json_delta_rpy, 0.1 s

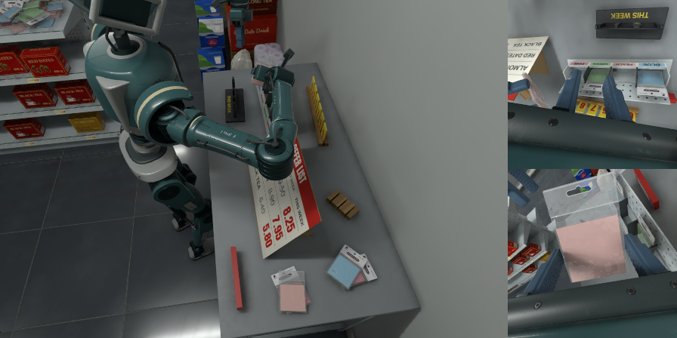R 438 -102 306, 26 79 -56, 76 -52 -38, 82. L 440 68 345, -14 -25 -96, 66 69 -28, 31. Base. Camera -68 -825 993, 30 48 -82, 84 -54 0

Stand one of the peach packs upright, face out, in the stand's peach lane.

{"right": {"position": {"x": -15.4, "y": 14.3, "z": -5.7}, "rotation": {"roll": 3.0, "pitch": -4.7, "yaw": 2.7}, "grip": 0.62}, "left": {"position": {"x": -11.5, "y": -5.2, "z": 8.1}, "rotation": {"roll": -0.4, "pitch": 0.9, "yaw": 4.8}}}
